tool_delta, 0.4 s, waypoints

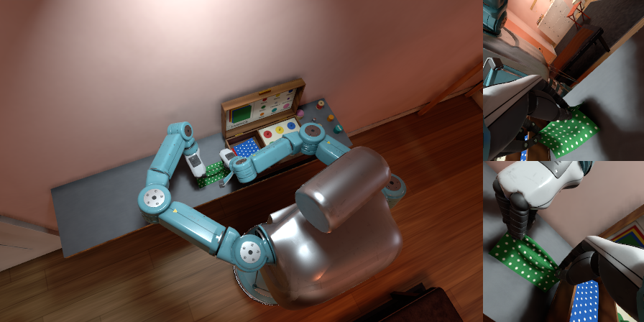R 32 1065 418, 0 100 1, -42 -1 91, 0, tips 15 43 123, 16 57 124, 7 45 62. L -71 1064 377, 13 99 6, -51 1 86, 0, tips 12 -39 126, 17 -53 126, 7 -45 64. Base. Camera 1136, 8 92 38, 100 -9 0

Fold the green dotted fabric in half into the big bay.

R500500495500500500501t502511496i501491497m500500500 L499500495500500500501t503488497i502512497m500500499
